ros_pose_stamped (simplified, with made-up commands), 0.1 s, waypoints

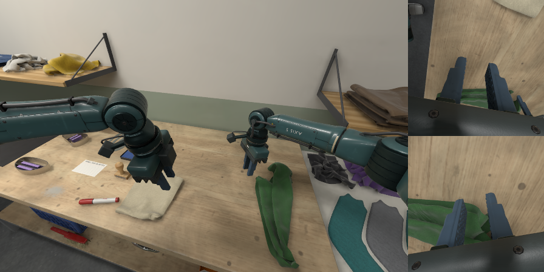R 561 -165 746, -6 6 -100, 98 21 -5, 26. L 401 92 874, 14 -18 -97, 97 -18 17, 26. Base. Head 0 34. Camera 118 0 1200, 83 0 -56, 0 -100 0
right_pose: {position: {x: 0.5606, y: -0.1652, z: 0.7460}, orientation: {x: -0.630, y: -0.775, z: -0.005, w: 0.044}}
right_gripper: {position: 0.0258}
left_pose: {position: {x: 0.4006, y: 0.0916, z: 0.8736}, orientation: {x: 0.769, y: 0.630, z: -0.003, w: 0.113}}
left_gripper: {position: 0.0258}
base: {forward: 0.0000, left: 0.0000, turn_left: 0.000}
head: {pan: 0.000, tilt: 0.600}

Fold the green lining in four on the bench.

right_pose: {position: {x: 0.5693, y: -0.1734, z: 0.7427}, orientation: {x: -0.589, y: -0.807, z: -0.006, w: 0.036}}
left_pose: {position: {x: 0.4004, y: 0.0915, z: 0.8734}, orientation: {x: 0.769, y: 0.630, z: -0.004, w: 0.111}}
